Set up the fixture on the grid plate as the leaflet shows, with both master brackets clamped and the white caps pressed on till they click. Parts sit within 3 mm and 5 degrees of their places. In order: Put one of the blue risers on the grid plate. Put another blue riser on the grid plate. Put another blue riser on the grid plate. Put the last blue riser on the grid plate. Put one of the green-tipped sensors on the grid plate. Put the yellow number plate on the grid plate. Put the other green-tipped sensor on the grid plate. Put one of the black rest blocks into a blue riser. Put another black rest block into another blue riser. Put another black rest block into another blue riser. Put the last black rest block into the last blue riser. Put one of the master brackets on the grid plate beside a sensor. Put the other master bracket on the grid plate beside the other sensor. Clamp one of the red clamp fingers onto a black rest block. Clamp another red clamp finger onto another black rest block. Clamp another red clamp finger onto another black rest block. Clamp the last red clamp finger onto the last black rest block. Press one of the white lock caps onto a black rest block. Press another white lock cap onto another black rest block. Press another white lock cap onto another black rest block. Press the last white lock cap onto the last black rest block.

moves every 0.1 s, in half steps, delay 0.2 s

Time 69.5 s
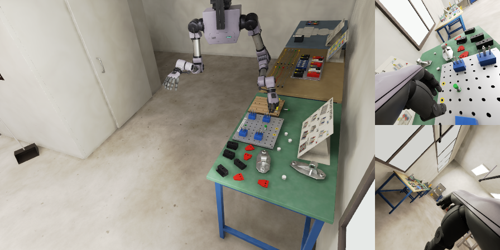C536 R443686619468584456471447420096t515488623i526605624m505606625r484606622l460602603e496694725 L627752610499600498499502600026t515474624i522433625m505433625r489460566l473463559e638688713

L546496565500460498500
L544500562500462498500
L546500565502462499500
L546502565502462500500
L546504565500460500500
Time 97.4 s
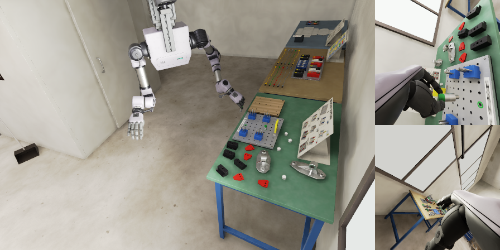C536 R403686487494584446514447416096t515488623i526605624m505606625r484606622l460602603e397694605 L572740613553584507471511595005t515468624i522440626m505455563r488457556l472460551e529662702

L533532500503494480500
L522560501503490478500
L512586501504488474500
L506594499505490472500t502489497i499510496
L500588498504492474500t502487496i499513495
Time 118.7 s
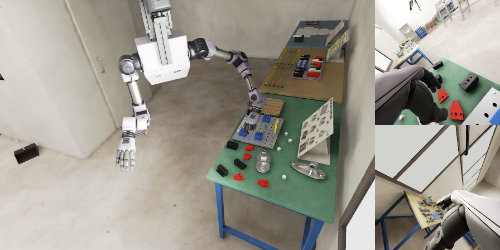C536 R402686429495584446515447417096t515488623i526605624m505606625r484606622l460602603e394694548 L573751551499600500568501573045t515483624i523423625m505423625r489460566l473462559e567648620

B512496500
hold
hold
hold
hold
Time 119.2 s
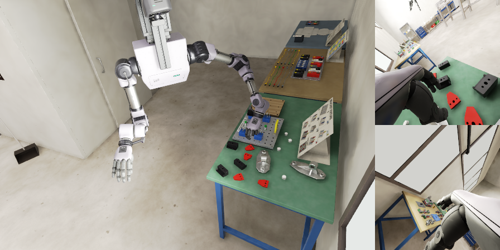C536 R401686417495584446515447416096t515488623i526605624m505606625r484606622l460602603e394694535 L572751540499600500568501573045t515483624i523423625m505423625r489460566l473462559e566648609

hold
L489500485500502500500
L475500469500504500500
L462500454500506500500
L454500445500510500500
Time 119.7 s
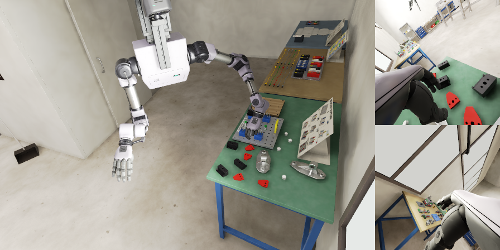C536 R402686418495584446515447416096t515488623i526605624m505606625r484606622l460602603e394694536 L571751539499600500569501573045t515483624i523423625m505423625r489460566l473462559e566649609

L446502433500510500500
L440504425500512500500
L440518425500512498500
L445536431500512498500
L454558443500510500500
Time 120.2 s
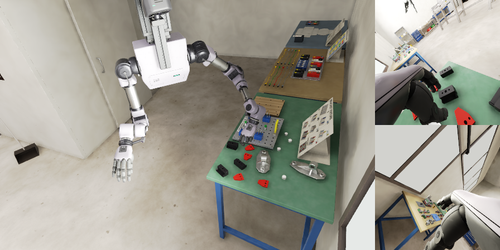C536 R401686418494584446515447416096t515488623i526605624m505606625r484606622l460602603e394694536 L558752524499600500575501567045t515483624i523423625m505423625r489460566l473462559e554666604

L465572458500512500500
L479572476500510498500
L487566486500508498500
L495552495500506500500
L498540500500506500500
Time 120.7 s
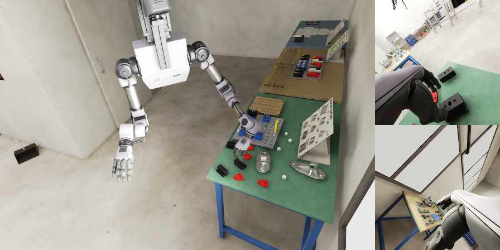C536 R401686418494584446515447416096t515488623i526605624m505606625r484606622l460602603e394694536 L548767510499600501581500559045t515483624i523423625m505423625r489460566l473462559e536685586

L500524500
hold
hold
hold
L502522500
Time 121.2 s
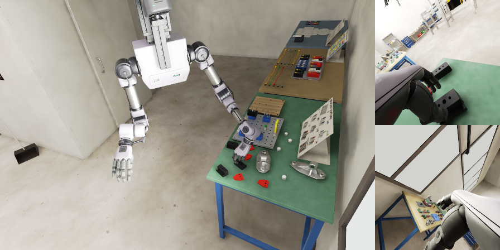C536 R401686418495584446515447416096t515488623i526605624m505606625r484606622l460602603e394694536 L547776510499600501583500555045t515483624i523423625m505423625r489460566l473462559e533687579

L502542500498498500500
L499544498
L500538500
L500522500500500498500
hold
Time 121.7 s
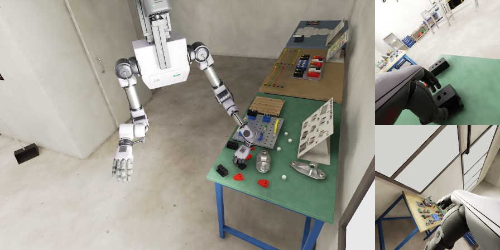C536 R401686418494584446515447416096t515488623i526605624m505606625r484606622l460602603e394694536 L547784510499600500583501556045t515483624i523423625m505423625r489460566l473462559e532688574

hold
hold
Lt500499500i500502500m500502500
Lt500495500i500505500m500505500
Lt500492500i499508500m500508500
Lt500490500i499510500m500510500
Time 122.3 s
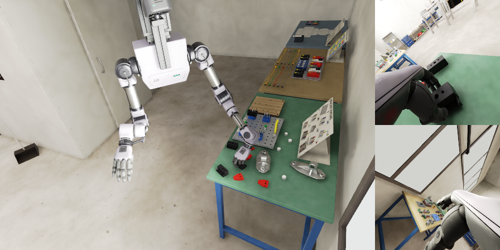C536 R401686418495584446515447416096t515488623i526605624m505606625r484606622l460602603e394694536 L547786510500600500583500556044t515483624i523424625m505424625r489460566l473462559e531688571

Lt500490500i500505500
Lt500501500i500501500m500501500
Lt501488497i500506498m500505498r500500499l500500499
L500502500t503475492i499514496m500512495r500500497l500500497
Lt504465486i499518494m500517492
Lr500500497l500500498
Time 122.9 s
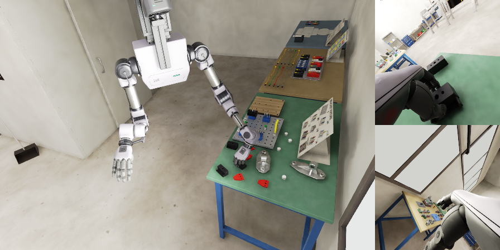C536 R401686418495584446515447416096t515488623i526605624m505606625r484606622l460602603e394694536 L547786510500600500583500556028t515475624i522432625m505432625r489460565l473462559e531688572

Lt504465486i498519494m500518493r500500497l500500498
Ll500500498
Lr500500497l500500498
L500496500
L500480500500498500500r500499497l500499498
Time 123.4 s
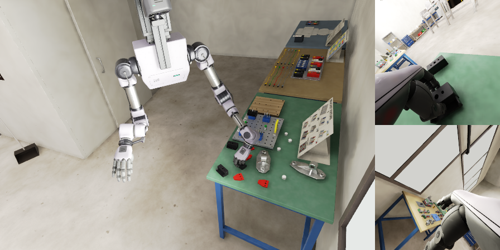C536 R401686418495584446515447416096t515488623i526605624m505606625r484606622l460602603e394694536 L547786510500600500583500556026t515474624i522433625m505433625r489460561l473462555e531688571

L502460500500496500500
L505442503500494500500
L508428508500492500500r500499498l500499498
L516418518500490500500
L523412530500488502500
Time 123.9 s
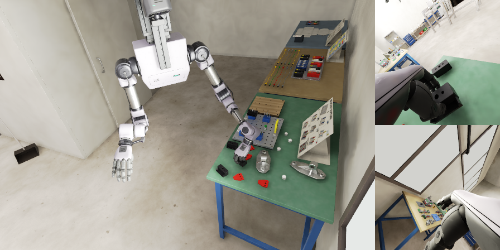C536 R401686418495584446515447416096t515488623i526605624m505606625r484606622l460602603e394694536 L548776510501600500581499559026t514474624i522433625m505433625r488459557l473461552e532688579

L535418544500486502500
L544430554500486502500
L550444564500486502500
L557458570500488502500
L562472575500488500500
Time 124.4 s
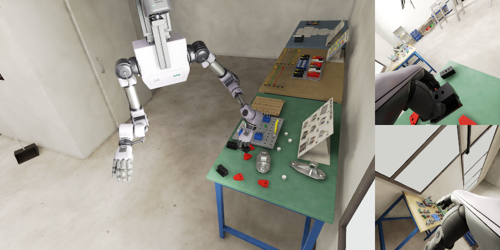C536 R401686418495584446515447416096t515488623i526605624m505606625r484606622l460602603e393694536 L556755521500600500573500568026t514474624i522433625m505433625r488458556l472461551e547674601

L563482577500486500500
L564492582500486500500
L563498579500488500500
L564500582500486500500
L565500580501486502500
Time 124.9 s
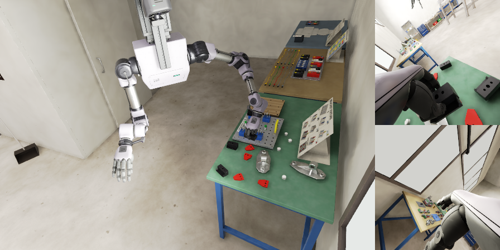C536 R401686418495584446515447416096t515488623i526605624m505606625r484606622l460602603e393694536 L572750541500600500565500576026t514474624i522433625m505433625r488458556l472461551e567645610

L565504580501486502500
L558506574500488500500
L550508564500490500500
L544512556500490500500
L531516541500492500500
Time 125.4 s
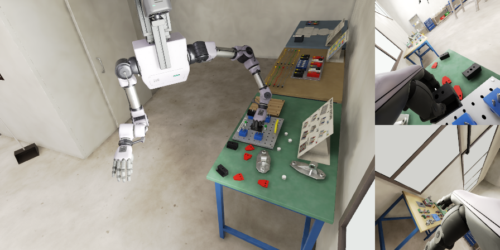C536 R401686418495584446515447416096t515488623i526605624m505606625r484606622l460602603e393694536 L589751562500600500555500583026t514474624i522433625m505433625r488458556l472461551e573634608

L520520528502494500500
L511512513
hold
L502500500
hold
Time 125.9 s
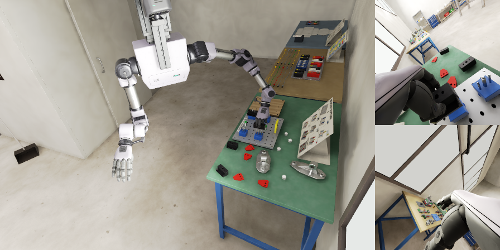C536 R401686418495584446515447416096t515488623i526605624m505606625r484606622l460602603e394694536 L595755570500600500551500586026t514474624i522433625m505433625r488458556l472461551e570640609

hold
L500508500498500500500
L498518500498500501500
L496524499
L500524498t506465485r500499500l500499500
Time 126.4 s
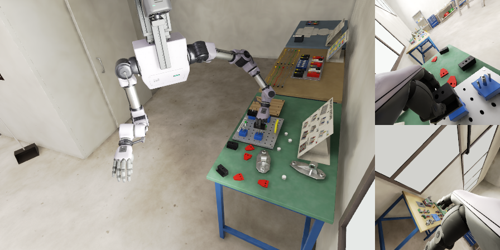C536 R401686418495584446515447416096t515488623i526605624m505606625r484606622l460602603e394694536 L595756570500600500551500586026t514474624i522433625m505433625r488458556l472461551e570641609

L502524499
L500520500
L498512500
L500504500
hold
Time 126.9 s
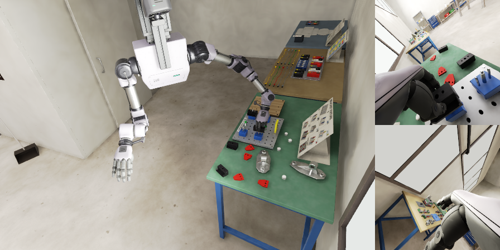C536 R401686418494584446515447416096t515488623i526605624m505606625r484606622l460602603e394694536 L595762570499600499551501586026t515474624i522433625m505433625r488457556l472460551e565650608

hold
L500518500
L500536500
L498544500
L500540500
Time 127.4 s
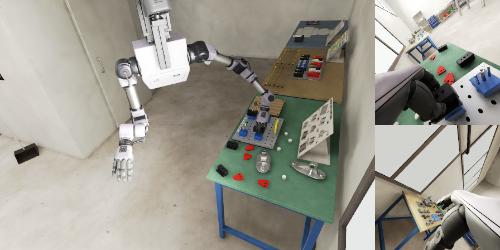C536 R401686418495584446515447416096t515488623i526605624m505606625r484606622l460602603e394694536 L595765570499600499551501586026t516473624i522433625m505433625r488457556l472460551e564652607

L500526500
L500510500500500500500
hold
Lt504466486
Lt502473491i499515496m500513495
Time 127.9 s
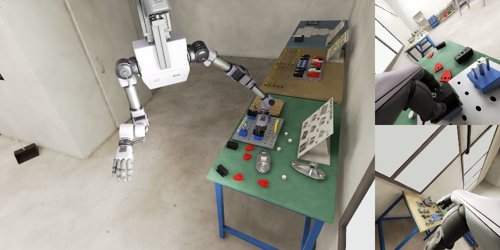C536 R401686418495584446515447416096t515488623i526605624m505606625r484606622l460602603e394694536 L595771570499600499551501586026t516473624i522433625m505433625r488457556l472460551e561662600

Lt501491498i500505499m500505499
Lt500501500i500499500m500499500
hold
Li500499500
Lt500500499m500499500
Lt500502500i500497500m500497500
Lt500507500i501493500m500493500r500501503l500501502
Lt500509501i501491500m500492500r500502506l500501504
Lt500506501i500495500m500495500r500503507l500501504
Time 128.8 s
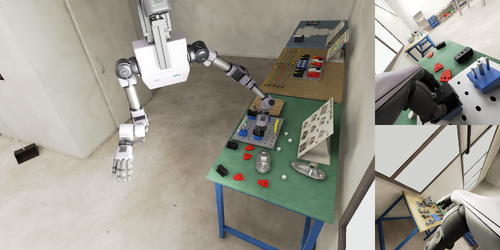C536 R401686418495584446515447416096t515488623i526605624m505606625r484606622l460602603e394694536 L595772570499600499551501586032t515477624i523430626m505430625r488457556l472460551e560662600

Lt500502500i500499500r500502506l500501505
Lr500501504l500501504
Ll500501504
Ll500501502
Lr500500501
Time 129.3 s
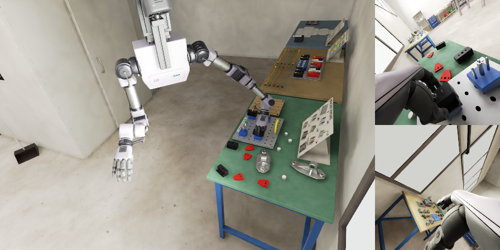C536 R401686418495584446515447416096t515488623i526605624m505606625r484606622l460602603e394694536 L595772570499600499551501586046t515484624i523423626m505423625r489460564l473461557e560662600

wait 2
L500480500
L500458500
L500438500
L494428492498502500500
L475426475498508500500
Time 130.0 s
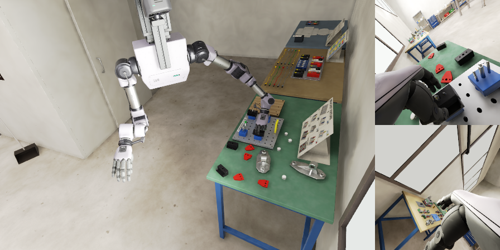C536 R401686418495584446515447416096t515488623i526605624m505606625r484606622l460602603e393694536 L595767570499600499551501586046t515484624i523423626m505423625r489460566l473462559e562657605

L453434457500510502500
L434450441500512502500
L426464434500512502500
L424476434500512502500
L422484433502512500500
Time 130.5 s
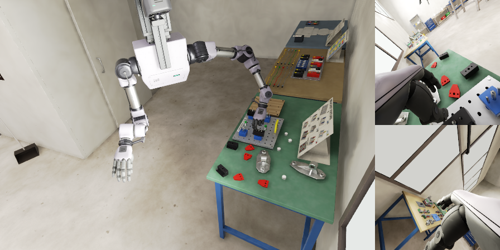C536 R401686418495584446515447416096t515488623i526605624m505606625r484606622l460602603e394694536 L586750561500600499556501583046t515484624i523423626m505423625r489460566l473462559e574632608

L422490431500512500500
L423492429498510501500
L423494429498510501500
L423498427500512500500
L425502428500512498500
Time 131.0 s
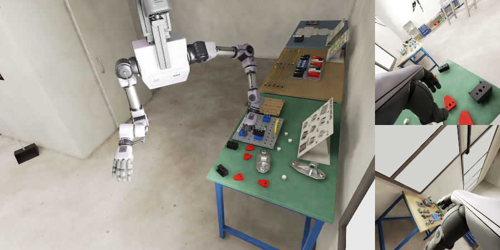C536 R401686418494584446515447416096t515488623i526605624m505606625r484606622l460602603e394694536 L565746544499600500565501576046t515484624i523423626m505423625r489460566l473462559e573633609

L425504428499510498500
L425508430499510498500
L422514431500512498500
L422520431500512500500
L428528433500510500500
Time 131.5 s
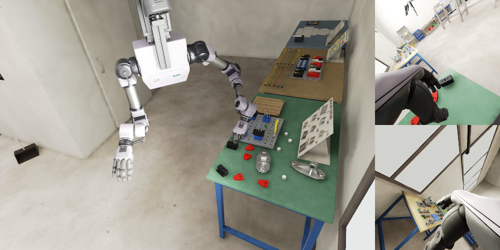C536 R401686418494584446515447416096t515488623i526605624m505606625r484606622l460602603e394694536 L545746525499600500572501569046t515484624i523423626m505423625r489460566l473462559e551665612

L433538436500510498500
L433548438500512498500
L441560448500512500500
L451572457500512500500
L468572471500510500500
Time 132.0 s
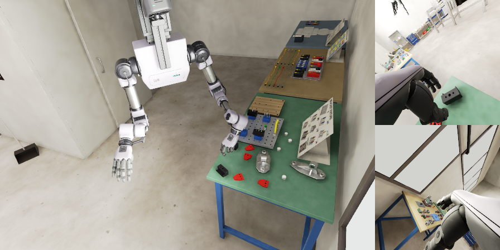C536 R401686418494584446515447417096t515488623i526605624m505606625r484606622l460602603e394694536 L526755507500600500579500561046t515484624i523423626m505423625r489460566l473462559e521689593

L480568483500508500500
L490556491499506498500
L495544497499504498500
L498524500
L502508500500500500500
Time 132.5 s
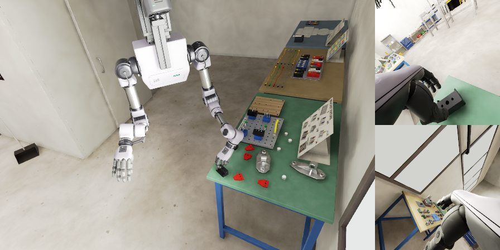C536 R401686418494584446515447416096t515488623i526605624m505606625r484606622l460602603e394694536 L518773500500600500584500554046t515484624i523423626m505423625r489460566l473462559e510694577

hold
hold
L500520500
L500540500500498500500
L498546500
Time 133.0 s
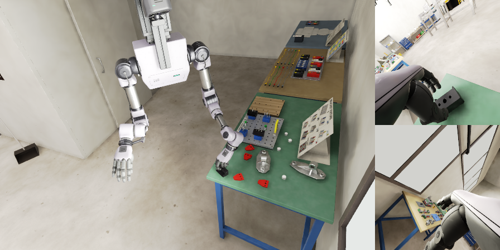C536 R401686418495584446515447416096t515488623i526605624m505606625r484606622l460602603e394694536 L518776500500600500585500553046t515484624i523423626m505423625r489460566l473462559e509694576

L500540502
L502522500
hold
L500500500
hold
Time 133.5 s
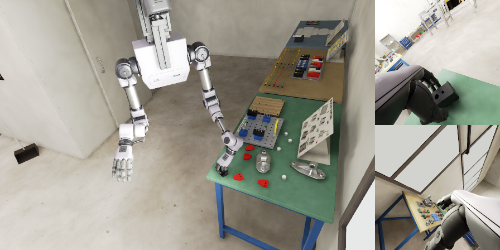C536 R401686418495584446515447416096t515488623i526605624m505606625r484606622l460602603e394694536 L517786500500600500584500554046t515484624i523423626m505423625r489460566l473462559e510694570

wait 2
Lt500497500i500505500m500504500
Lt500493500i499508500m500507500
Lt500490500i499510500m500510500
Lt500489500m500511500
Lt500491500i500502500m500506500
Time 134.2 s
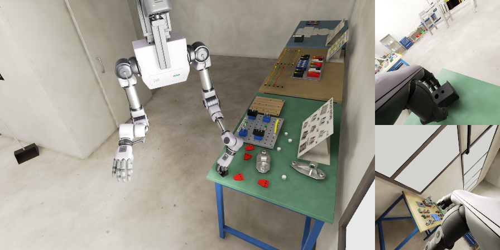C536 R401686418495584446515447416096t515488623i526605624m505606625r484606622l460602603e394694536 L517786500500600500584500554039t515481624i523427626m505426626r489460566l473462559e510694570

Lt500495499i500505499m500503499
Lt501481494i499512496m500509495r500499498l500500498
Lt503469488i498519494m500516492r500500497
Lt504465486i498519493m500517492r500500497l500500497
Lt504464485i498520493m500518492r500500497
Lr500500497l500500498
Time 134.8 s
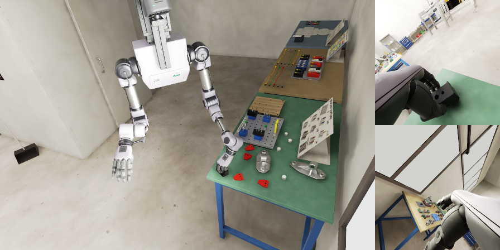C536 R401686418495584446515447416096t515488623i526605624m505606625r484606622l460602603e394694536 L517786500500600500584500554026t515475624i522434625m505433625r489460564l473462558e510694570

Lr500500497l500500498
Lr500500497l500500498
L500490500500496500500
L500474500500490500500t505465486m500518493r500499497l500499498
L502464500500484500500
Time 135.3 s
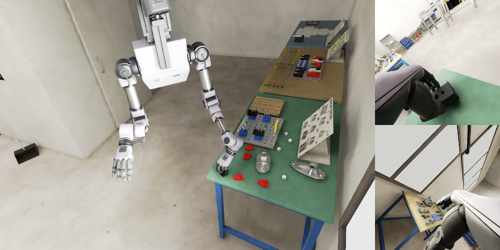C536 R401686418495584446515447416096t515488623i526605624m505606625r484606622l460602603e394694536 L517786500500600500584500554026t514474624i522434625m505433625r489460559l473462554e510694570

L501462502500476500500
L501460502500470500500t505466487i498520494r500499499l500499498
L501458504500466500500
L504456507500462500500t505468487i498519494m500517493r500498499l500499499
L506456510500462500500t504469488m500516493
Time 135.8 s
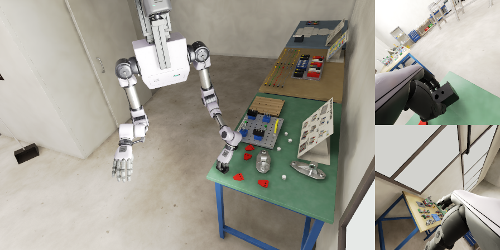C536 R401686418495584446515447416096t515488623i526605624m505606625r484606622l460602603e394694536 L518777500500600500573500568026t515474624i522434625m505433625r488459556l473461552e508694580

L507456512500462500500t504470489i499517494m500515494l500499500
L509456515500462500500t503471489m500514494
L510460517500462500500t503472490
L511460521500460500500
L513462522498460500500t504470489m500515494
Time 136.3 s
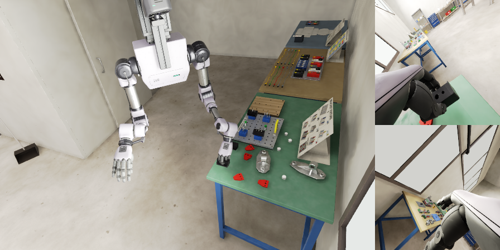C536 R401686418495584446515447416096t515488623i526605624m505606625r484606622l460602603e393694536 L519765503500600500546500589026t515475624i522434626m505433625r488457555l472460551e503692593

L517466525498462500500t504469488i499517494
L518468529500462500500
L518470529500462498500t504468488i499518494
L519474531500462498500m500516493
L519478533500464500500t504467487
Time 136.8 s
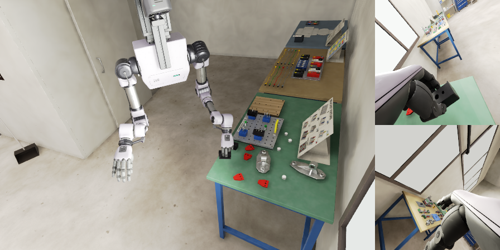C536 R401686418495584446515447416096t515488623i526605624m505606625r484606622l460602603e393694536 L523755509500600500511500599026t515475624i522434626m505434625r488457555l472460551e498688605

L520478534500462500500
L522480536500462500500
L522484536500462500500
L524486537500462498500
L522488536500462498500
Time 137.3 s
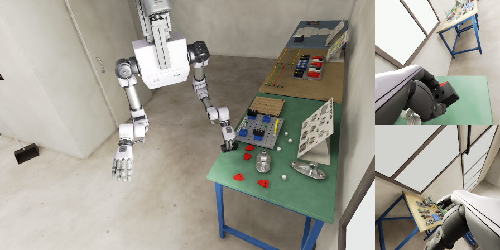C536 R401686418495584446515447416096t515488623i526605624m505606625r484606622l460602603e394694536 L529749518500600500476500597026t515475624i522434626m505434625r488457555l472460551e493683614

L523490539500462500500
L525490539500460500500
L525492541502460499500
L521494538502462499500
L523496539500462500500
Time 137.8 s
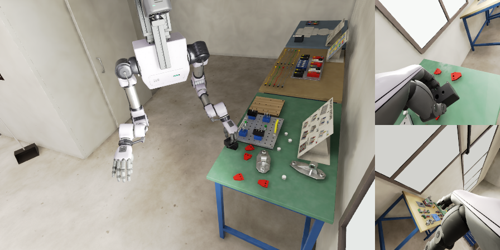C536 R401686418495584446515447416096t515488623i526605624m505606625r484606622l460602603e394694536 L535746528500600499443500582026t515475624i522434626m505434625r488457555l472460551e492678622

L523496539500462500500
L525498541500462500500
L523498539500462498500
L525498539500460498500
L524500537500462500500
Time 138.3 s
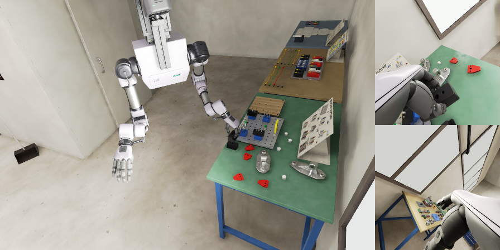C536 R401686418495584446515447416096t515488623i526605624m505606625r484606622l460602603e394694536 L541745539500600500418500558026t515475624i522434626m505434625r488457555l472460551e493674627

L525500539500462500500
L525500541502462500500
L523500539502462500500
L524500537500462498500
L523502539500462498500
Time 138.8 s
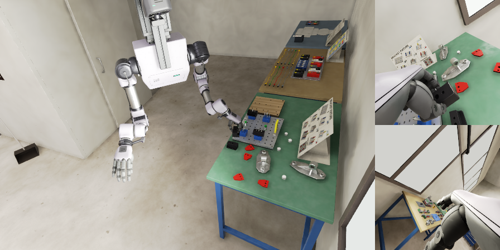C536 R401686418495584446515447416096t515488623i526605624m505606625r484606622l460602603e394694536 L548745549500600500403500525026t515475624i522434626m505434625r488457555l472460551e497672630

L523502539502462500500
L525502539502460500500
L525502539500460500500
L523504539500462500500
L523502539502462500500
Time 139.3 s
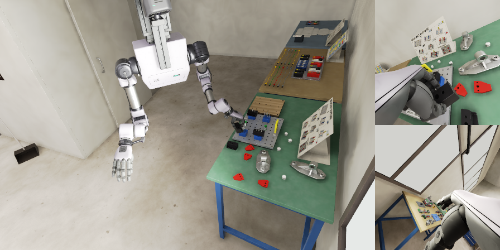C536 R401686418495584446515447416096t515488623i526605624m505606625r484606622l460602603e394694536 L554745560500600500401500490026t515475624i522434626m505434625r488457555l472460551e504670631

L523504539502462500500
L523504539500462500500
L523506539500462498500
L525508539502462499500
L526510537502462500500
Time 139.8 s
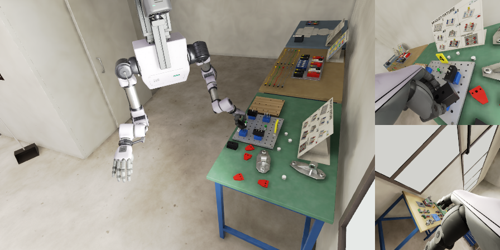C536 R401686418495584446515447416096t515488623i526605624m505606625r484606622l460602603e394694536 L560746570500600499410499456026t515475624i522434626m505434625r488457555l472460551e514668632

L524510537502462500500
L522514536500462500500
L519518533500464500500
L516518527502468500500
L512518517502474500500
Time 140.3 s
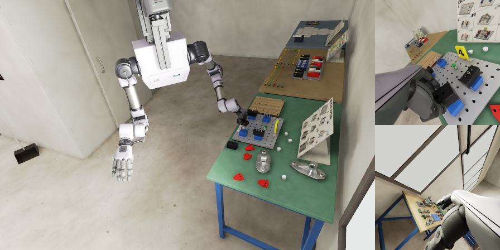C536 R401686418495584446515447416096t515488623i526605624m505606625r484606622l460602603e394694536 L567750580500600500431500427026t515475624i522434626m505434625r488457555l472460551e525665631

L506518508500480500500
L503514505500488500500
hold
hold
hold
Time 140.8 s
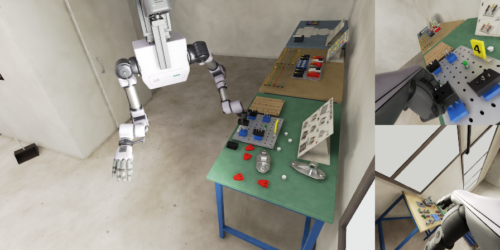C536 R401686418495584446515447416096t515488623i526605624m505606625r484606622l460602603e394694536 L569755585500600500449500414026t515475624i522434626m505434625r488457555l472460551e529666628

L500510500
L500520502
L500522502
L500522500
L500522500
